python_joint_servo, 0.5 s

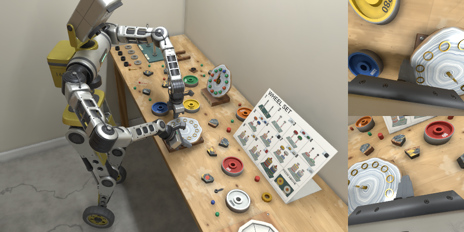R joints 75 54 -106 106 -154 36 68, 533 -199 41, 68 23 -70, 33 -94 1, 0. L joints 94 1 -120 74 -77 67 93, 454 -11 38, -2 7 -100, 40 -91 -7, 0. Torso joints 470. Base. Camera 541 -1175 1088, -6 74 -66, 99 10 2
right.servo_j([1.315, 0.949, -1.852, 1.844, -2.692, 0.635, 1.188])
right.gripper.move(0.000)
left.servo_j([1.648, 0.010, -2.102, 1.297, -1.339, 1.162, 1.623])
left.gripper.move(0.000)
torso.move(0.470)
base.move(0.000, 0.000, 0.000)

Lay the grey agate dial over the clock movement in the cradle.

right.servo_j([1.347, 0.971, -1.878, 1.824, -2.607, 0.530, 1.103])
right.gripper.move(0.001)
left.servo_j([1.664, 0.064, -2.105, 1.378, -1.368, 1.108, 1.639])
